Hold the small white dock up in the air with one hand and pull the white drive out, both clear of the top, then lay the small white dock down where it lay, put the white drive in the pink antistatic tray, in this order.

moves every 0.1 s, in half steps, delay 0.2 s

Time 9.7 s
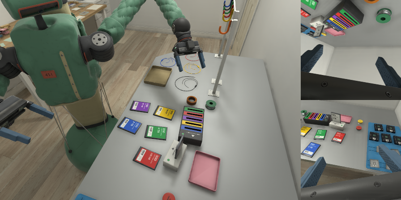C544 R410602329586548484496474403110e277664316 L542614420521560423594508532110e488555578

R498498501 L498496501
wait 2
L497498502
Re498500504 Le508488494
hold
R496498501e495500507 Le510480490
Re493500508 Le510480490
Re495498509 Le511476491
hold
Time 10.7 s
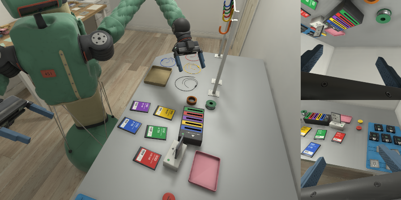C544 R409601329586548484496474403110e275663317 L542614420521560423594508532110e488552577

Re495498509 Le511474489
Re493494511 Le513468487
Re491492512 Le514462486
Re491496512 Le514466486
Re491494512 Le513464485
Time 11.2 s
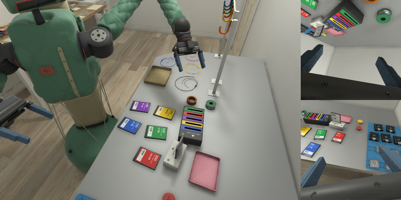C544 R409601329586548484496474403110e273662319 L542614420521560423594508532110e489545576

Re493494513 Le515460483
Re491494515 Le516458482
Re490492516 Le517454479
Re490492516 Le517450476
Re490492516 Le519446475
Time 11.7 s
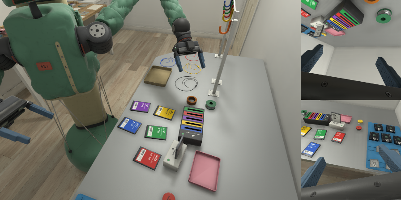C544 R409602329586548484496474403110e271660323 L542614420521560423594508532110e491535573

Re488490517 Le521442471
Re488490517 L498498501e521436466
Re489490519 Le523438464
Re489488519 Le524458476
Re488488520 L497496502e525488496
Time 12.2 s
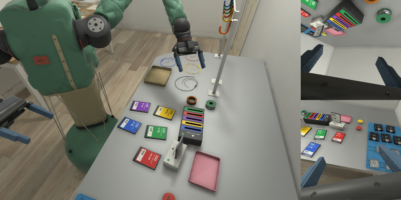C544 R409602329586548484496474403110e267657328 L542614420521560423594508532110e495520566

Re488486520 Le527522515
Re488486520 L498496504e525540526
Re488486520 Le526542523
Re488486520 Le524534517
Re488484520 Le523526513
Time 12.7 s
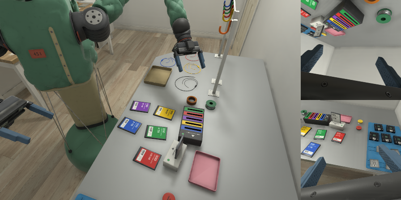C544 R409602329586548484496474403110e263653333 L542614420521560423594508532110e500523570

Re488484520 L497496500e522522508
Re490484520 Le518518506
Re491484517 Le518514504
Re491484517 Le517512502
Re491484517 Le517510502
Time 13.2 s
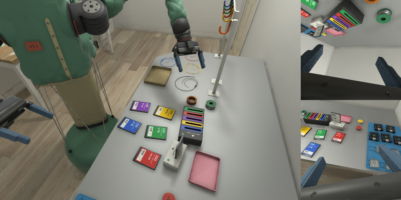C544 R409602329586548484496474403110e260648339 L542614420521560423594508532110e503528573

Re492486516 Le516508500
Re494486515 Le514508499
Re494484515 Le513506500
Re494484515 Le512504499
Re494486512 Le512504499
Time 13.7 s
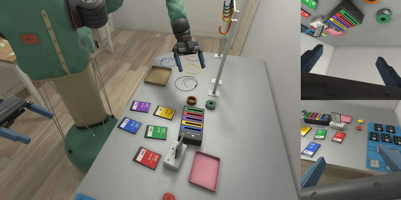C544 R409602329586548484496474403110e257644344 L542614420521560423594508532110e506529575

Re496486511 Le510502497
Re496488511 Le510502497
Re497488510 L497494500e510502497
Re497490510 Le510502497
Re499490508 Le508502497
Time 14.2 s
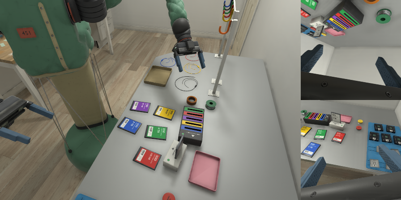C544 R409602329586548484496474403110e254640347 L542614420521560423594508532110e507530575

hold
Re499492506 Le508500497
hold
Re501492504 Le508498497
hold
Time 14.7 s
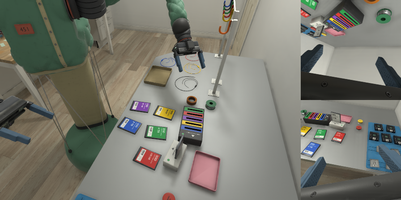C544 R409602329586548484496474403110e253638349 L542614420521560423594508532110e508530575

R498494501
hold
hold
hold
R516502498500496500500 L493490495502506493500
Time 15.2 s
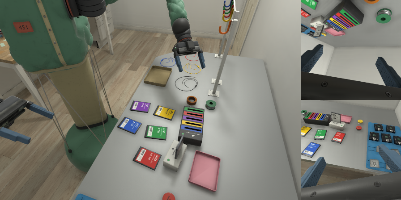C544 R410602329586548484496474403110e253637350 L542614420521560423594508532110e508530575

R541510493502492499500 L490486485504514486500
R570520486503488500500 L487484474506520482500
R588526482504484502500 L485482468507524477500
R598528482504482502500 L484478467507528474500
R596528483504482502500 L482478468507528474500
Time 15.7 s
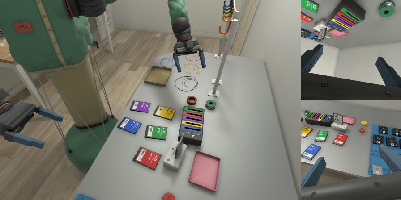C544 R424606326587548493505476403110e266639344 L540612415518561423598494519110e513525570

R596528486504482502500 L481478469507528474500
R596528486504480502500 L482478468506526472500
R596530486506478501500 L482480468506528472500
R596530486504478502500 L484482467506528472500
R597532487504478502500 L484484467506526472500
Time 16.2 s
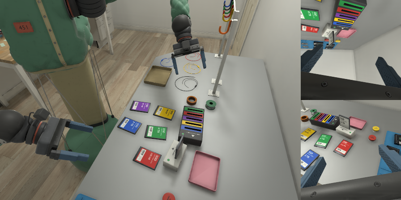C544 R451615321586550511523481405110e290639336 L536607405514563423595469492110e520516560

R595534489504478502468 L484482467505526473500
R595536491505476503500 L485482468505528473500
R593534493504474505500 L485484468503528472500e533476451
R590538495504472505500 L485486468503526472500
R590538498505470506500e626474502 L484486470503526472500
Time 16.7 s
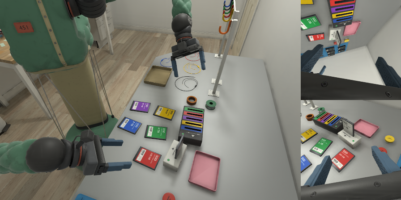C544 R478625318579552532545486412078e317634331 L533604396510563423579448467110e527509550

R588542502505466506500 L485488468505526471500
R583542506503464508500 L485488468505526471500
R570544511503464508500 L485490468503526472500
R558540516502464509500 L485490468503526472500
R543538519502466509500 L485490468503526472500
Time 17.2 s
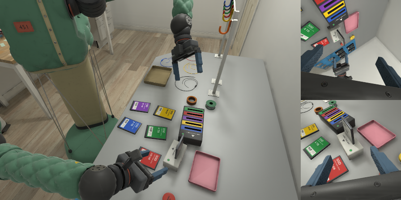C544 R501638318561554558571494430078e349625331 L530601387508564423552432449110e533506541

R530532522501468507500 L488492471503524472500
R517526522499474506500 L489494476501520476500
R506514518499482506500 L489494483501516482500
R497508510500492503500 L492494493
R498498504 L494496499500502497500
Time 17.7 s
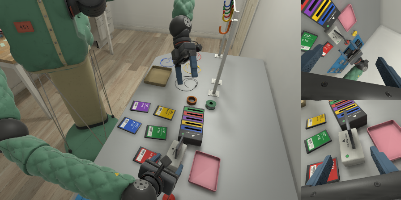C544 R509647323540556572587500451078e370615335 L528601380508564423524424439110e537505533

hold
hold
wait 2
R497494502 L497496502
R494492502 L494494502
hold
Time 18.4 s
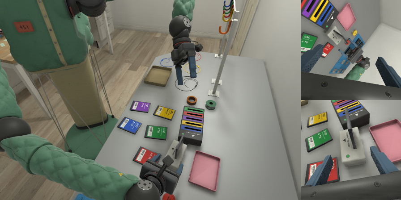C544 R509647323540556573588500452078e371615335 L527600380508564423523424439110e537505532

hold
hold
R504508512 L496494488502506493500
R511520524 L493492475503512485500
R516534536500498500500 L488492461506518478500
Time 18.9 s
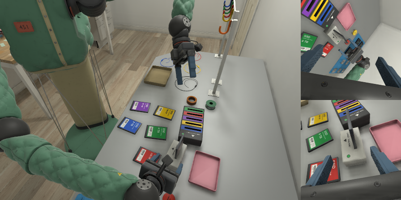C544 R509647323540556573588500452078e371615335 L527600379508564424522424439110e538504531

R518542542498498501500 L484490454506522472500
R518542542 L483490450507524469500e534508433
R516530533 L484492454507522469500e532514437
R511520524 L481494456507522469500e533528441
R506514521500500500460 L481496456507524469500e534540446
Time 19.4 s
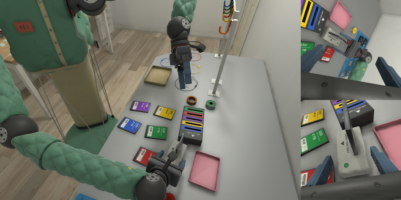C544 R514657333539557573588500453078e375619341 L524599367509566426492426433110e544505517

R501506512500500500460 L481500456507524469500e533550448
R499500506500500500460 L482502461505522471500
L484502470503518475500
R497494502499500498460 L487500477502514480500
R497496502499500498490 L493498491
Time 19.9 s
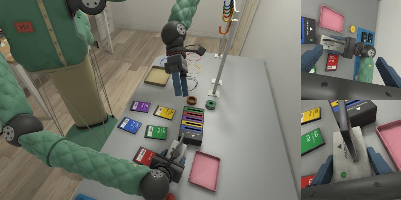C544 R516660336538557573588501453060e376620343 L520599356512568427459437434110e551516506

R496496501500500500490 L496496501500502497500
R497496502500500500490 L497496502
hold
hold
hold
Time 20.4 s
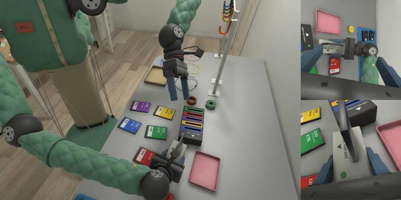C544 R516660336539557573588500453060e376620342 L519600353513567427451440436110e552518505

R497476500 L493502498499504496474
R497456500500502500500 L488506491500508490500
R498440497498508497500 L482514484499512483500
R498438497496518495500 L480518478500516477500
R497444492495526494500e465516492 L481522476500518474500
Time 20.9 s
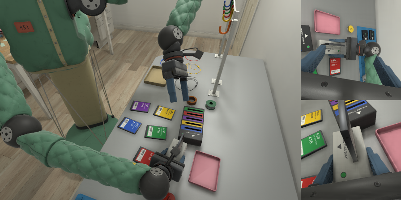C544 R516655336540557572588500452060e374619340 L517601352513567427446443438084e554526503

R497450492494530492500 L483522478500518474500
R497456492494534492500 L484522480501518472500
R495458491494534492500 L486518478501518472500
R493464491492534493500 L488516479501518472500
R490468487489534493500 L488516479502518470500
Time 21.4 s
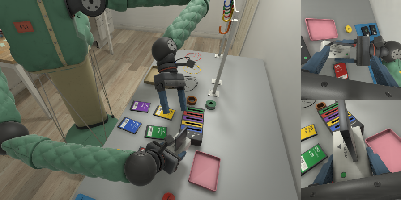C544 R516641333562558553570491429060e360625336 L513608345517563424423461450084e555562500

R489472486491534495500 L491514479502518470500
R487474487491534495500 L495512481502516473500
R487476487489534496500 L498512484502516473500
R485482487490532497500 L499510486502516473500
R487486490493524498500 L500506490501512479500
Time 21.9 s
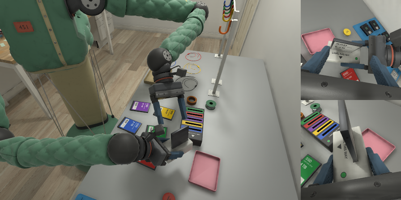C544 R513635330576559528546482413060e348627333 L512613339520560423409482462084e554577495

R489492493496516498500 L501502494502506486500
R494494499497508500500
L497496500
R498494501 L496496501500502500500
hold
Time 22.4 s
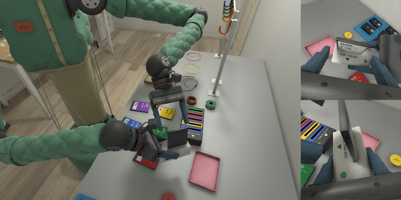C544 R511633327580559512531477408060e345629333 L512614337522558422405495469084e553580494

hold
L501504494
L503512485
L506518478500498500500
L509518475
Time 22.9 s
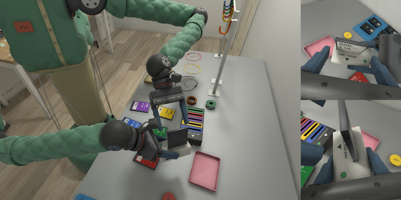C544 R511633327580559512531477408060e345629333 L512616335521558422405495470084e553583492

L507512479
L504508486501500502500
L499504493
hold
R497496502
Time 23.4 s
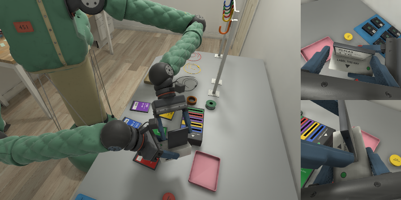C544 R511633327580559512531477408060e345629333 L514620330521559422405494470084e551590489

L498496504499500498460
L497496502499500498460
L498496501500500500460
L498496501500500500460
L498496501500500500490
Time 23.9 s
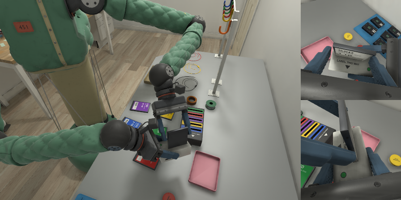C544 R511633327580559512531477408060e345629333 L514620330522559422405495470069e551590489

L498496501500500500490
L498496501500500500490
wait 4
L497492502
L498488504
L498486504
L498484504
L497482505
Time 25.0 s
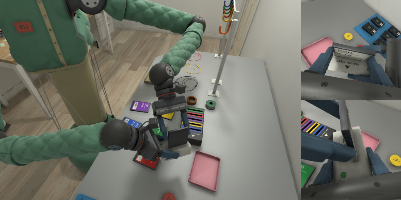C544 R512633328580559512531477408060e345629333 L515619330521559422405495470069e552589489

L497478505
L497474505
L496466508
L496456511
L497448512
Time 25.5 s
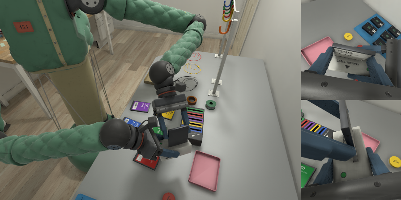C544 R512631328581558512531476408060e345629333 L514617331521560423405495470070e552587488

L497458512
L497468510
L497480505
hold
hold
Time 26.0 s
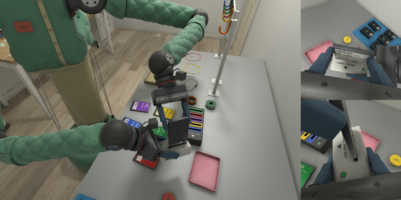C544 R511633327580559512531477408060e345629333 L514608333521559422405495470069e554581490

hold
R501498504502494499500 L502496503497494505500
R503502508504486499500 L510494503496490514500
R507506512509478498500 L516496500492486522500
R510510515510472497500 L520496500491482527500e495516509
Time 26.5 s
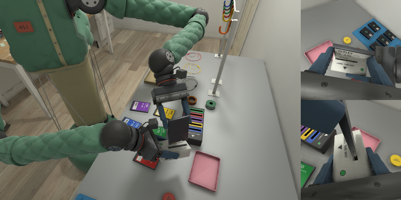C544 R512634328579559515534478409060e345628333 L515608333522559422406491467069e554580491

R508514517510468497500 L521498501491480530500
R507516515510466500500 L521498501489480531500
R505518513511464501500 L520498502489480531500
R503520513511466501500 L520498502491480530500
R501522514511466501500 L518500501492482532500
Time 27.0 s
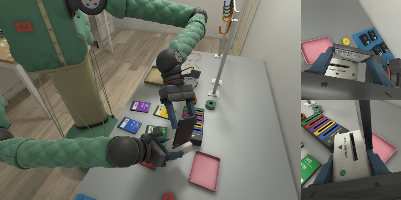C544 R515639332570555546561487422060e354626334 L522608332519558420421461453069e553581495

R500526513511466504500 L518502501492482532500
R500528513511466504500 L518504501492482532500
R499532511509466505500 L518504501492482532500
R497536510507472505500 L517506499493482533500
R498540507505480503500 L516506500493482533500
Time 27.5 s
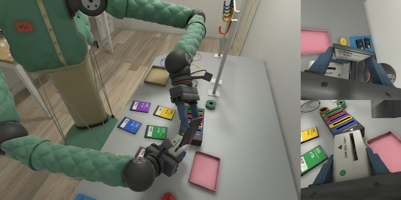C544 R516647334552551569581495442060e368621339 L527610332516557420443439445069e551585498

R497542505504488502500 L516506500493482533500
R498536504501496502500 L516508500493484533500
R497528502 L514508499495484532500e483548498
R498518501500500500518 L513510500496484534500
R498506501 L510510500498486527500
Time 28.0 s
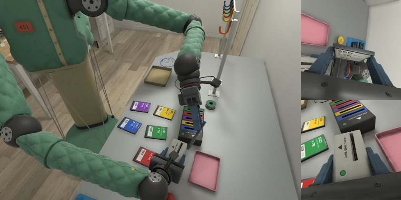C544 R516658336541549577588500453060e376620342 L532612331511557418475422442069e547595500

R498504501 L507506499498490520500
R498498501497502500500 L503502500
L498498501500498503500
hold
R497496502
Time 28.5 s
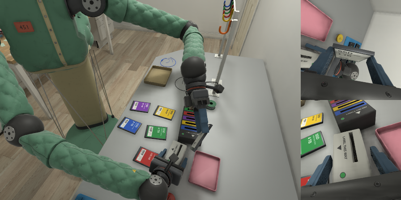C544 R516660336542549577588500453078e376620343 L535615331507557418495419442069e545600500

hold
hold
hold
R491482492 L501496502499500506500
R484468480 L504498499500498516500
R473450463 L508500497500496523500
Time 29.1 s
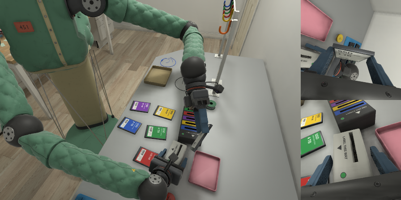C544 R516659335542549576588499452078e375620342 L535615331507558419496419442069e545600500

R465438452 L511504494501494530500
R456432448e487476474 L513508495503492533500
R450430450500500500532 L513510495504490535500
R446432454 L512512496504490535500
R447436458 L512516496504490535500
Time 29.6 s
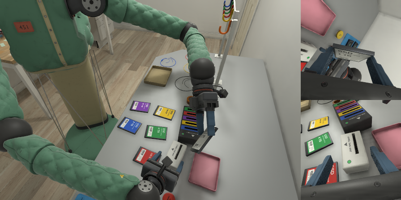C544 R507646324542550576588499452078e367616334 L538617329497560420519422441069e545602498

R455450469 L510518497506488533500
R467466480 L510520497508488532500
R481482492 L510524497508488532500
L508526497508486532500
L506528498509486531500
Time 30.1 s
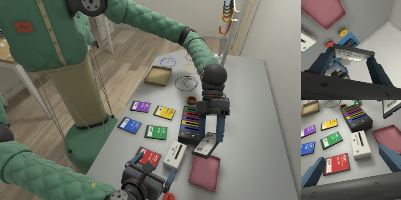C544 R496633315542550576588499452110e358614328 L542623327485562423548436440069e542608495

L506530501511486530500
L503534500512484531500e486536473
L504534499512484531500e483538472
L502538499512484529500
R497496500 L503540500512482529500
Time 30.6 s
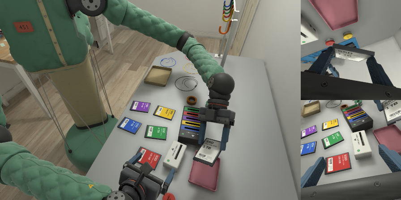C544 R496634315542550576588499452110e358614328 L543633326477564426572460443069e539615491

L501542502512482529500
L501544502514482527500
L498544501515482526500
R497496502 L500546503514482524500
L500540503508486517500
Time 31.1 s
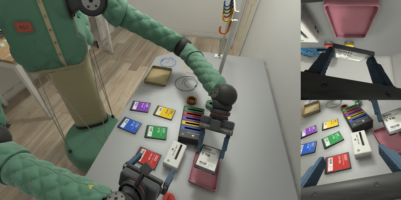C544 R496633315542549576588499452110e358614328 L545645326472566430588488453069e537620488

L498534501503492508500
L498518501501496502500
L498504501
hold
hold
